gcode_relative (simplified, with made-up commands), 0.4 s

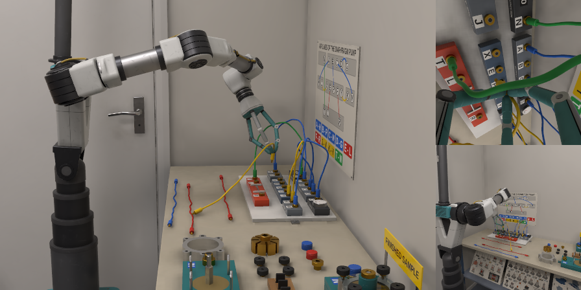R 691 -22 146, 38 -45 -80, 59 -55 59, 3, tips 0 -11 198, 6 2 199, -6 1 199. Base. Camera 351 -1933 583, 8 97 -21, 100 -8 0

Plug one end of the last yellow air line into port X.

G91 G1 X15.9 Y8.5 Z-22.8 A0.0 B0.0 C0.0 S0.0
